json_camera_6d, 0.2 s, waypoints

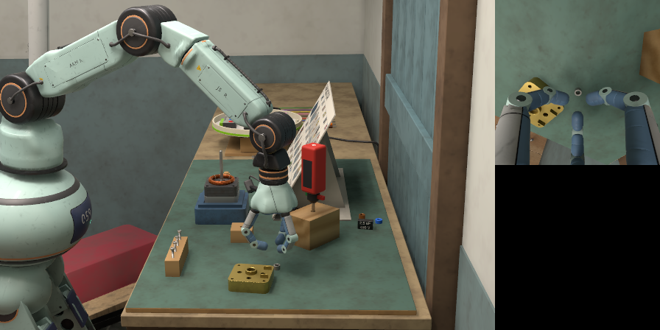R 57 175 1588, 3 96 30, 100 -5 6, 28, tips 0 -22 133, 19 11 133, -19 11 133. Base. Camera 693, -2 -96 -29
{"arm": {"position": [0.057, 0.175, 1.588], "rotation": [-0.070, -0.293, 0.954, 0.997, -0.045, 0.060], "gripper": 0.028, "thumb": [0.000, -0.022, 0.133], "index": [0.019, 0.011, 0.133], "middle": [-0.019, 0.011, 0.133]}, "base": [0.000, 0.000, 0.000]}

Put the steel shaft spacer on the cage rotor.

{"arm": {"position": [0.060, 0.184, 1.587], "rotation": [-0.053, -0.290, 0.955, 0.998, -0.044, 0.042], "gripper": 0.028, "thumb": [0.000, -0.022, 0.133], "index": [0.020, 0.011, 0.133], "middle": [-0.019, 0.011, 0.133]}, "base": [0.000, 0.000, 0.000]}
